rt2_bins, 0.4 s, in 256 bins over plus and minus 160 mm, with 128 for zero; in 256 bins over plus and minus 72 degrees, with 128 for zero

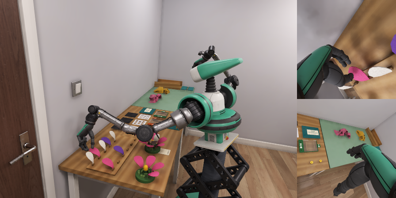R 352 -358 431, 1 0 -100, 96 -29 1, 96, tips 15 -12 123, 21 106 124, 4 106 125, -13 107 122, -28 104 102. L 485 619 70, -60 15 -78, -74 -48 48, 24, tips 15 -28 125, 24 -66 126, 7 -67 126, -10 -40 66, -21 -39 60. Base. Camera -408 1171 695, 61 -73 -30, -76 -65 5

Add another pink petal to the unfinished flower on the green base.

0 128 128 128 128 128 128 0 128 128 128 128 128 128 128 128 128 128 128 128 128 128 128 111 121 119 118 150 127 192 128 128 128 128 128 128 128 128 128 128 128 128 128 128 128 128 128 128
